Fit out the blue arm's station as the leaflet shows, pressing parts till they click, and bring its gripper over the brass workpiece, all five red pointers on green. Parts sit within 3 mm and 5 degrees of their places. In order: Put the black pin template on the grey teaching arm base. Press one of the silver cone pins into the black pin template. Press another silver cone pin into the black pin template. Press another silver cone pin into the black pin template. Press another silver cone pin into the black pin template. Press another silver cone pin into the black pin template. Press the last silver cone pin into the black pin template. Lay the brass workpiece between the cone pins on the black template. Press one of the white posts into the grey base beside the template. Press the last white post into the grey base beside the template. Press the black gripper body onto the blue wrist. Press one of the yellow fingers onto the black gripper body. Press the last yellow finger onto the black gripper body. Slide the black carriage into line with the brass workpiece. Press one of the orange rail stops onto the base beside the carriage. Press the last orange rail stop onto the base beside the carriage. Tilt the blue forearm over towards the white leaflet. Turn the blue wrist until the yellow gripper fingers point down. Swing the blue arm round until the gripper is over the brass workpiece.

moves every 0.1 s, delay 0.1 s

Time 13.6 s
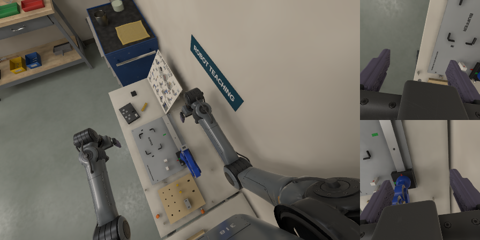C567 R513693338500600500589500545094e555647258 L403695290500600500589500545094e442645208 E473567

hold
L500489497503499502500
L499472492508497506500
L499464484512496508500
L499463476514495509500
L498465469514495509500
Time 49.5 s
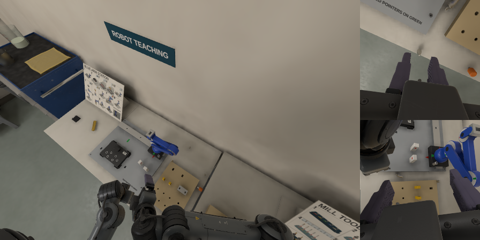C558 R459664270471573562541451577094e564633232 L433705264501600500596499471031e419636178 E522558

B500498487
B500496475
B499494459
B499492451
B499493456
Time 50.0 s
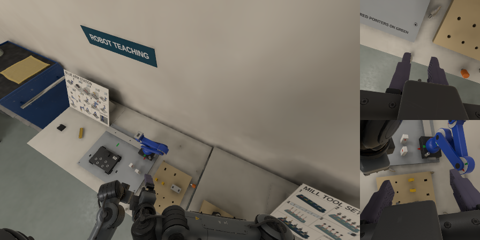C558 R458663270471573562541451577094e564633232 L433705264501600500596499471031e419636178 E522558

B499495471
hold
hold
hold
hold
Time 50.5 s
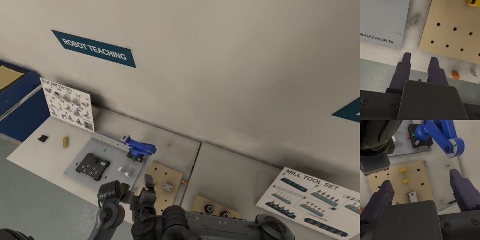C558 R458664270471573562541451577094e564633232 L433705264500600500596499471031e419636178 E522558

hold
E505500
E526502
E557505
E589508
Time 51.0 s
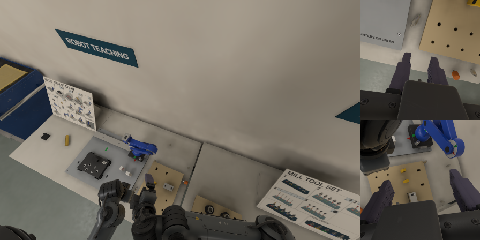C558 R460663271473573563543451576094e564633230 L434705266501600500595499468031e417636181 E524558

E610510
E614510
E598508
E567505
hold
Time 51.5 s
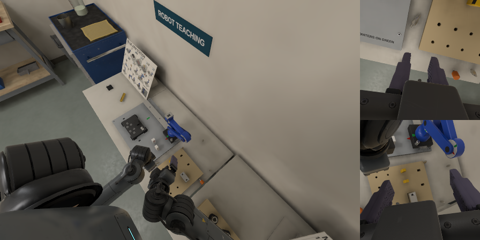C561 R485663286508573568576451543094e553632198 L460704295500600500565499424031e402635229 E554561

hold
hold
hold
hold
hold
R508496493499506504500 L500500500500500500493
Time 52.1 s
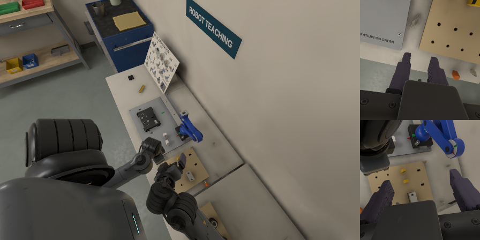C561 R491663287517573566581451534094e548632191 L467704299500600500556499417031e402635241 E561561

R516494486498512507500
R520497481497514508500
R522498481497515508500 L502498500
R524500481497516508500 L512490502502498499500
R524501480498517508500 L524482502505496497500
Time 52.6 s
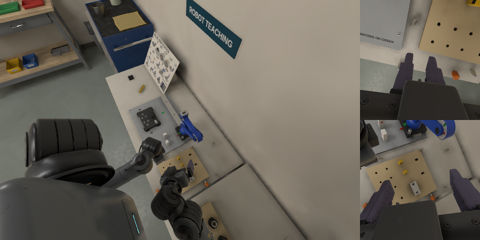C561 R499661280520578560591463518094e541641178 L468704299500600499556499417024e402635242 E561561

R523501481498517507500 L538487502506495496500
R523501481498517506500 L548497501505494496500
R524502480498517506500 L553503502505494496500
R524502480498517506500 L553504503505494496500
R523503480499517506500 L553504503505494495500
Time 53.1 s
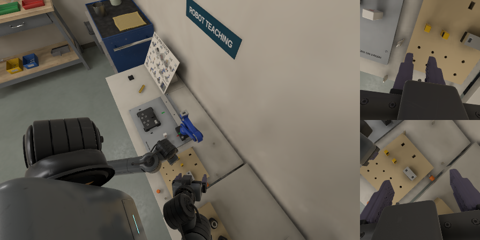C561 R512661269526583549596476489094e536644165 L489700300506599510563504423024e400641274 E561561

R523503480499517506500 L553504503505494495500
R524503480499517505500 L553505503505494495500
R523503480499517504500 L552505505505494495500
R523503480499517504500 L552505506505495494500
R524504480499518504500 L552505507505495494500
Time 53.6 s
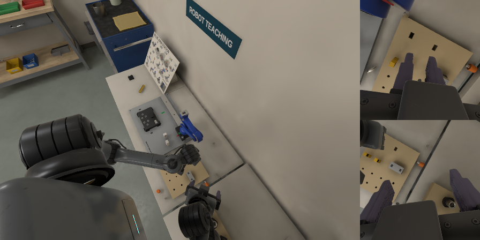C561 R525663258531587538590486459094e533645156 L517703302512597521572506431024e423648293 E561561

R523504480499518504500 L551507510505494495500
R523503480500518503500 L550507513505494494500
R522504480500518502500 L548509518505495494500
R523504479500518502500 L543511523505495494500
R523504480500518502500 L531515533505495494500
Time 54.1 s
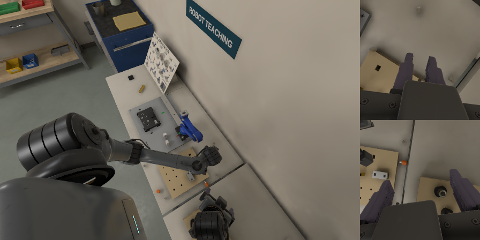C561 R538665247536590525572491431094e534643148 L545707309519593532580505440024e448649293 E561561

R522505481500518502500 L518519540505495494500
R522505481500518501500 L504524538504496494500
R523505480500518501500 L495525531504496495500
R522505480501518500500 L494517517502498497500
R522506480501518500500 L497506505
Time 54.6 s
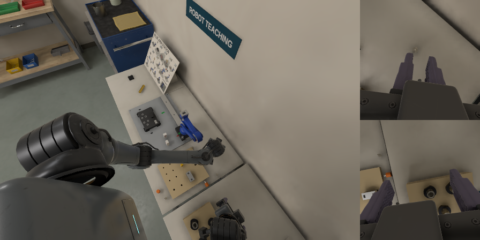C561 R550668236540591513544493410094e535641142 L554718327525587542585501448024e456649288 E561561

R523506480501518499500 L499501501500500499500
R522506480500518499500
R522506480501518498500
R522507481501518498500
R522508480501517498500
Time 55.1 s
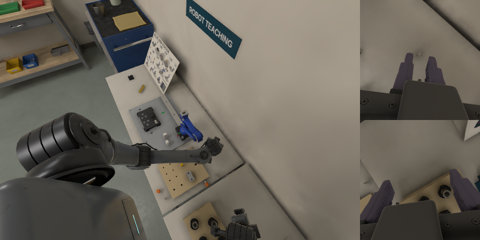C561 R563671225543590500511495401094e537638136 L553719329526587542586500448024e455650288 E561561

R522509481501517497500
R521510481501518497500
R520511482502518497500
R517515485502516496500
R512516488501514496500
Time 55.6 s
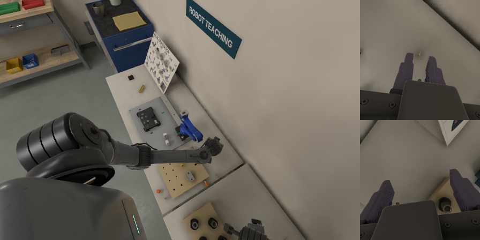C561 R574676214545588487477498403094e540635132 L553719329526587542586500448024e455650288 E561561

R507510494501509497500
R502504499
hold
hold
L504513507501499500500
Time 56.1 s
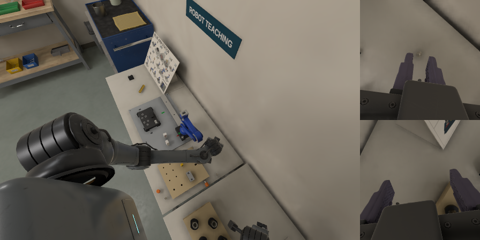C561 R578681211547586482463501407094e542633132 L553719329526587542586500448024e455650288 E561561

L508525513
L509524512
L506517508
L502509505
hold
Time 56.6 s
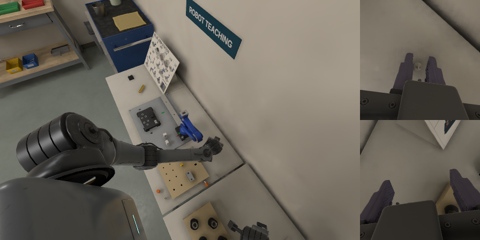C561 R578681211547586482463501407094e542633132 L556729334525586544586500449024e462648288 E561561

hold
hold
L499500500500500500476
hold
L500500500
hold
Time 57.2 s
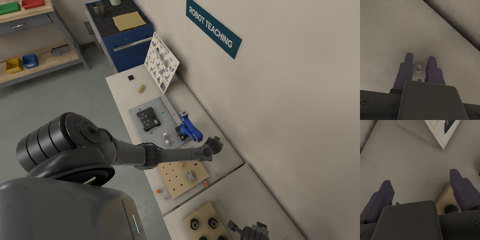C561 R578681211547586482463500407094e542633132 L556729334526586543586500449024e463648288 E561561

hold
hold
L500498500
L500490500
L499481498
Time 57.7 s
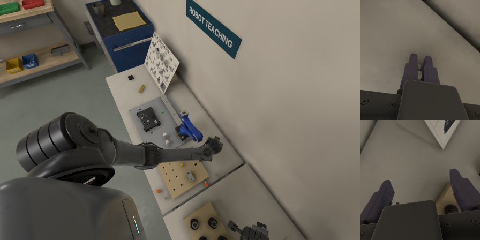C561 R578681211547586482463500407094e542633132 L556729334526586543586500449012e463648288 E561561

L493474486500498501500
L485470471500496501500
L477475461500496500500
L471482458500495500500
L464486461500495501500
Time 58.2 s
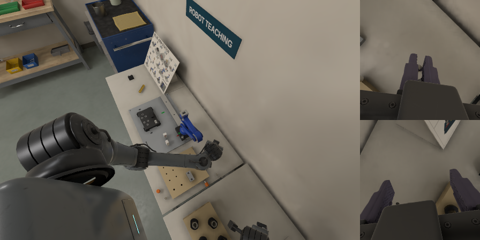C561 R578681211547586482463500407094e542633132 L549715321524586544588500453012e453650287 E561561

L459489467499495501500
L452491478499495501500
L446492488500495501500e471494524
L445493500500495501500e467492525
L445495509500495501500e462490520
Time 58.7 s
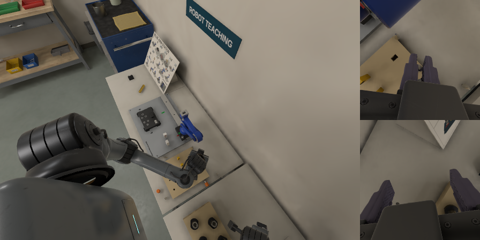C561 R578681211547586482463500407094e542633132 L524708308520587545592500461012e438649295 E561561

L446496516500495500500e457487517
L447496521501495500500e451484514
L449496525501495500500
L452496527500495500500
L453497529500495500500
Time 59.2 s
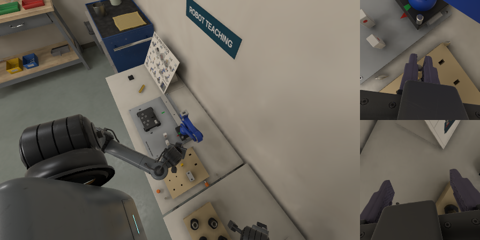C561 R578681211547586482463501407094e542633132 L495706318515587547595500470012e413641303 E561561

L454497530500496500500
L455497531500496500500
L455497533500496500500
L456497535501496499500e467479467
L457497536501495499500e476483470
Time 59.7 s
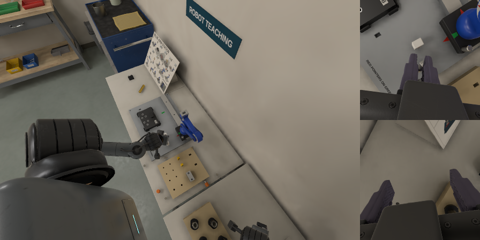C561 R578681211547586482463501407094e542633132 L470704336511587548598500478012e385627292 E561561

L458497537501495500500e485489472
L459498537500496500500e491493477
L459499538500496500500e495496486
R500500500 L460498540500496500500e498498494
L462499541500495500500e500500502
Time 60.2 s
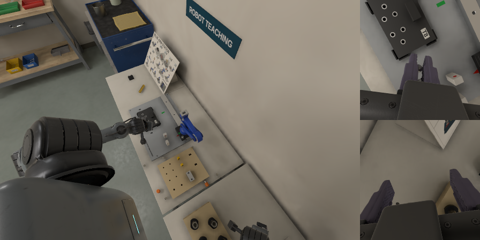C561 R578681211547586482463501407094e542633132 L447703356507587550599500487011e376621279 E561561

L466501543500495500500e503502510
L473504546501496500500e507506518
L481509547501496500500e512509525
L496523537501495500500e519514526
L509534524501495500500e523517523
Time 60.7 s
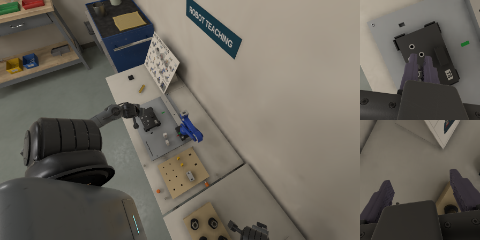C561 R578681211547586482463501407094e542633131 L432707381503586551600499495011e379623286 E561561

L510532510
L504521503
L499511500
hold
hold
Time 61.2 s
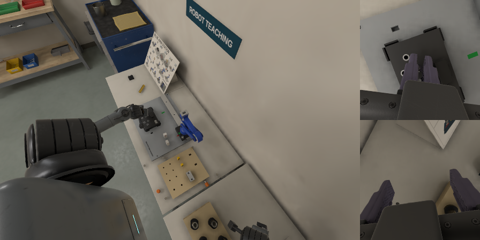C561 R578681211547586482463500407094e542633132 L435719385502586551600499499011e387629293 E561561

hold
L501503498499500501500
L501506498
L501507499499500500500
L500505500
L500504500
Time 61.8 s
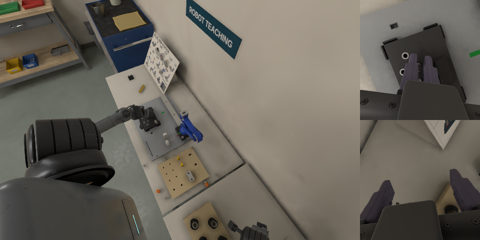C561 R578681211547586482463500407094e542633132 L435721385501586550600500499011e388630293 E561561

L501504500
L500505499
L500507499
L500508499
L500509499
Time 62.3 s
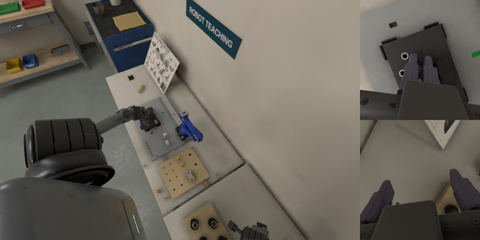C561 R578681211547586482463501407094e542633132 L435723385501586550600500498011e389630294 E561561

hold
hold
L500502499
L500500499
hold
hold
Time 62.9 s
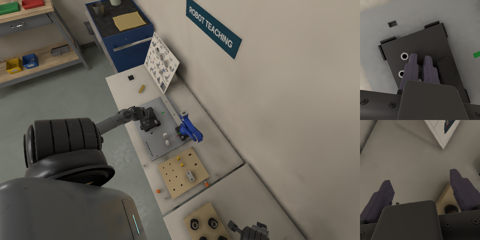C561 R578681211547586482463501407094e542633132 L435724385501586550600500499011e389631294 E561561

L500500499500500500511
hold
hold
hold
hold
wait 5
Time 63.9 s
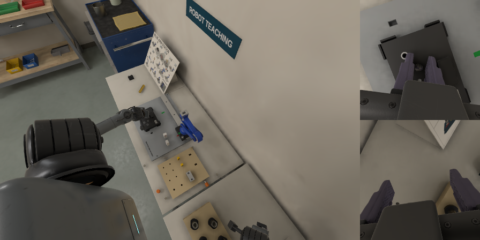C561 R578681211547586482463500407094e542633132 L435724384501586550600500499022e389631294 E561561

L500498500
L500489494
L502480486500501500500
L510478475498504501500
L520481466497507502500e487491489
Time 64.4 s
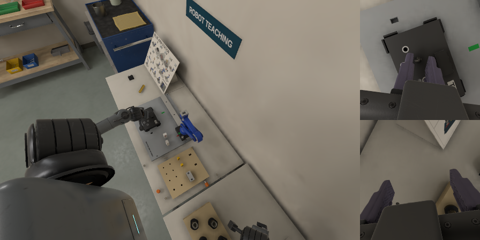C561 R578681211547586482463500407094e542633132 L436718380502587550600500497022e386629291 E561561

L528486461497509503500e490493492
L531492460497509503500e495496495
L533495460497509502500e499499497
L534496460496510502500e501501500
L535497461496510502500
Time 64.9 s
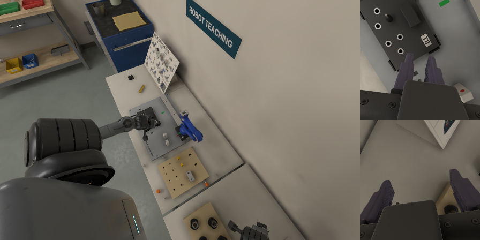C561 R578681211547586482463500407094e542633132 L450712361505589545598504482022e382626287 E561561

L536498462497509502500
L536499461497509502500
L536499461497510502500
L537499463497510502500e512506517
L537500463497510502500e516507519
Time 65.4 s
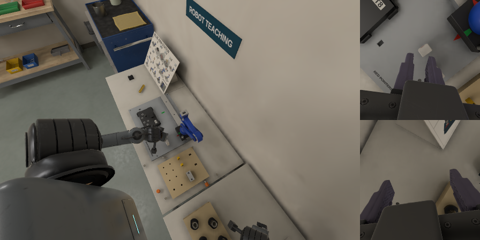C561 R578681211547586482463500407094e542633132 L472711337509592537592506462022e385628290 E561561

L538500463497510501500
L538501463497510501500
L538502463497510501500
L539502464497509501500
L539502465498509501500
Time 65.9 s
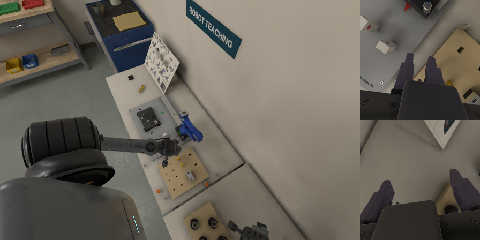C561 R578681211547586482463500407094e542633132 L493712317513594531584506446022e397634299 E561561

L540502465498510501500
L540502467497510500500
L541502466497510500500
L542504467497511501500
L543504470498510500500
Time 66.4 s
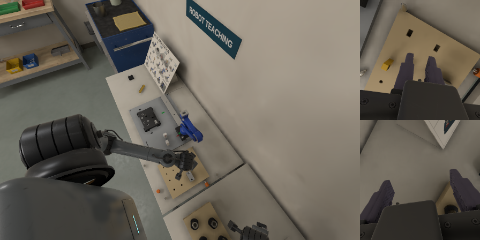C561 R578681211547586482463500407094e542633132 L515713298516596524572505431022e416643301 E561561

L544504471498510500500
L545505473498510500500
L547506477497510500500
L547507482498510499500
L546508491498510499500
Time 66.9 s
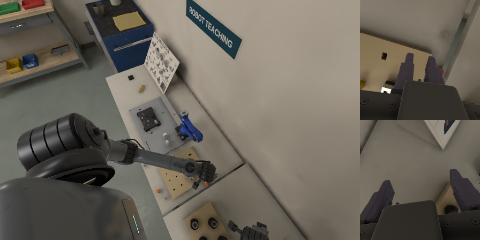C561 R578681211547586482463500407094e542633132 L540716284520597517557502418022e439649294 E561561

L541509500498508499500
L525505502499505499500
L508501501
hold
hold
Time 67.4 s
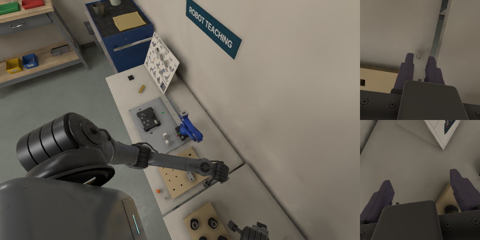C561 R578681211547586482463500407094e542633132 L554719283523597513548500413022e454650289 E561561

L503515502e506499503
L505528504499500500500e512498503
L506527504
L504519502
L502510501
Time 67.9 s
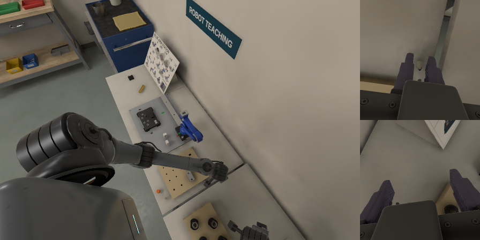C561 R578681211547586482463500407094e542633132 L556729284523597512549500413022e458649290 E561561

hold
hold
L500500500500500500478
hold
hold
hold
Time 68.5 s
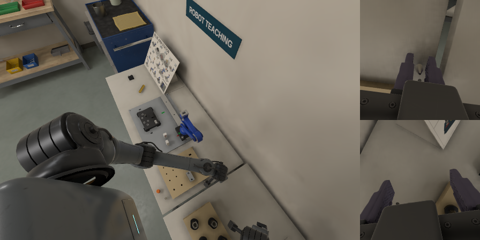C561 R578681211547586482463500407094e542633132 L556730284523597512548500413020e459649289 E561561

hold
hold
L500498500
L500490500
L497482500500499500500
L479478499499493501500
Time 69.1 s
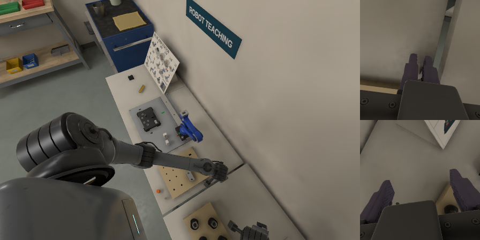C561 R578681211547586482463500407094e542633132 L557728284523597512548500413012e458649290 E561561

L460478499498487502500
L451482506498485502500
L450485515499484501500
L452486523499484501500
L452488527498484502500
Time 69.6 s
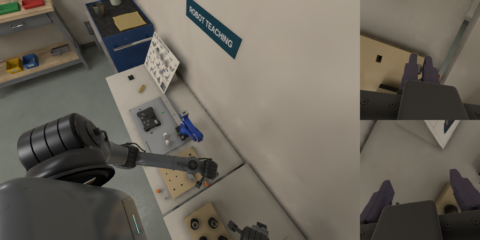C561 R578681211547586482463500407094e542633132 L537717287518597514566498425012e438650289 E561561

L453491530498483502500
L455493531499483502500
L456493533500484501500
L457493534500484501500
L458494536500484501500
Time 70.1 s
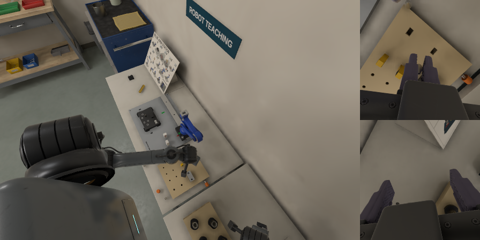C561 R578681211547586482463501407094e542633132 L512712303512598515586498449012e416648282 E561561

L459496536500484501500
L460496537501484501500
L460496537501484501500
L460497538501484501500
L461498538501484501500
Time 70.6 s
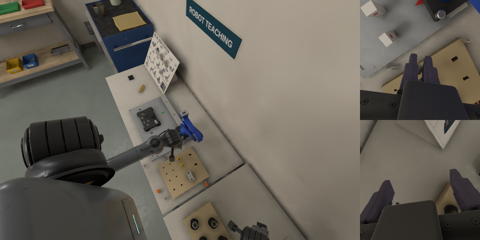C561 R578681211547586482463501407094e542633132 L489709323505598518597499477012e409645266 E561561

L462498540501484501500
L462499540501484501500
L462500539501484501500
L462501540502484501500
L463502541502485501500
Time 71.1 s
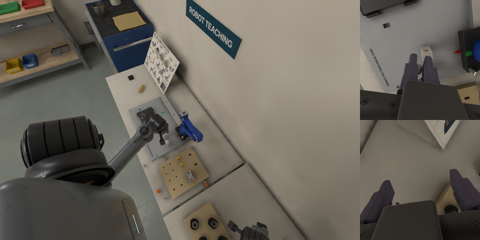C561 R578681211547586482463501407094e542633132 L467709344498598519600501507012e419647258 E561561

L463502542502485500500
L464504541503484500500
L465507540503484501500
L467513538503484501500e499502530
L472519533503486500500e498500528
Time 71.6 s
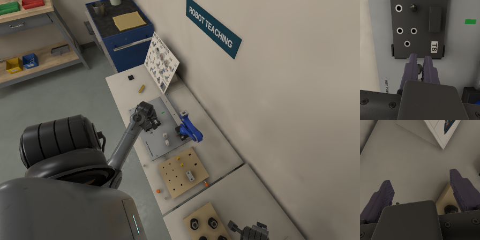C561 R578681211547586482464501407094e542633132 L446711366491597521593501537012e426650268 E561561

L484521519502492500500
L496518506
L501511500
hold
hold
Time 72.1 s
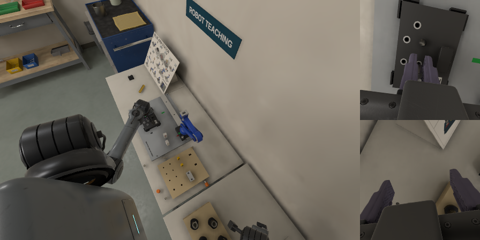C561 R578681211547586482463500407094e542633132 L439720375488597522587500549012e426650276 E561561

hold
L502503498
L503505498500499499500
L501505499
L500504500
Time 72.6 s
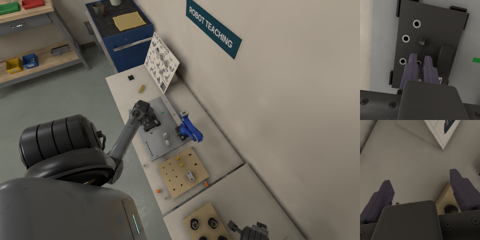C561 R578681211547586482463500407094e542633132 L439721375488597523587499549012e426650276 E561561

L500504500
L501504500
L501505500
L501506500
L501508500
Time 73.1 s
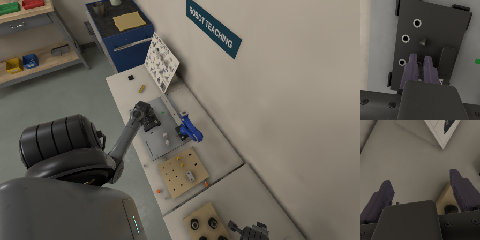C561 R578681211547586482463500407094e542633132 L439723375488597522587499549012e426650276 E561561

L501509500
hold
hold
L501502499
L501500499
hold
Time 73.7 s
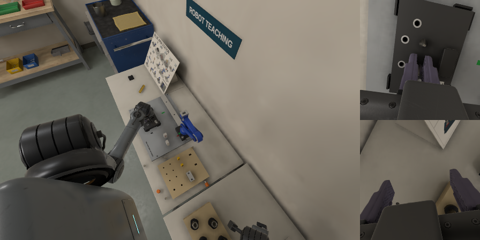C561 R578681211547586482463501407094e542633132 L439725375488597522587499549012e426650277 E561561

hold
L501500500500500500512
hold
hold
hold
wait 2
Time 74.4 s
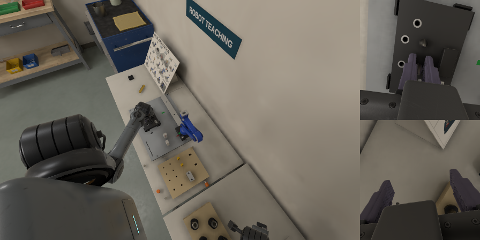C561 R578681211547586482463500407094e542633132 L439725375488597523587499549021e426650277 E561561

L499497500
L499486500
L500475497
L501472485499497500500
L501475471499493500500
